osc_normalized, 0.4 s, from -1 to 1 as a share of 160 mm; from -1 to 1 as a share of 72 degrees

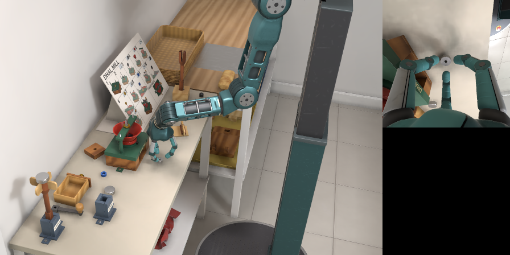R 409 80 37, 0 0 -100, -70 71 0, 36, tips 0 -26 152, 23 13 152, -23 13 152. Base. Camera -31 1494 1229, 18 -79 -58, -97 -25 4

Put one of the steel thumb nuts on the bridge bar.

[0.010, 0.003, -0.040, 0.000, 0.000, 0.000, 0.52, 0.000, 0.000, 0.000, 0.000, 0.000, 0.000, 0.000, 0.000, 0.000, 0.000, 0.000, 0.000]
